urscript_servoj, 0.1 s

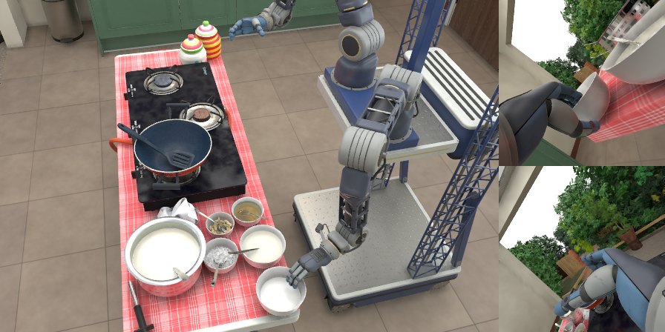R joints 61 29 19 138 98 84 -75, 580 -208 450, 29 95 9, 96 -29 2, 81, tips 13 -10 103, 18 89 104, 3 90 105, -11 90 102. L joints 48 76 -6 111 -28 -78 2, 595 478 45, 49 20 -85, -78 -32 -53, 39, tips 13 -14 104, 18 -65 106, 3 -66 105, -10 -66 102. Torso joints 618. Camera 909 1108 1247, -17 -66 -73, -97 24 1
servoj([1.0711, 0.5057, 0.3317, 2.4117, 1.7114, 1.4614, -1.3171]) # right
rq_move(0) # right
set_thumb([0.013, -0.010, 0.103]) # right
set_index([0.018, 0.089, 0.104]) # right
set_middle([0.003, 0.090, 0.105]) # right
set_ring([-0.011, 0.090, 0.102]) # right
servoj([0.8301, 1.3299, -0.0988, 1.9446, -0.4853, -1.3696, 0.0285]) # left
rq_move(132) # left
set_thumb([0.013, -0.014, 0.104]) # left
set_index([0.018, -0.065, 0.106]) # left
set_middle([0.003, -0.066, 0.105]) # left
set_ring([-0.010, -0.066, 0.102]) # left
set_torso([0.618])

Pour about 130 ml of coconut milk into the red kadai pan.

servoj([0.8294, 1.3383, -0.0976, 1.9350, -0.4828, -1.3685, 0.0276]) # left
rq_move(130) # left
set_thumb([0.013, -0.013, 0.104]) # left
set_index([0.018, -0.066, 0.106]) # left
set_middle([0.003, -0.065, 0.105]) # left
set_ring([-0.010, -0.067, 0.102]) # left
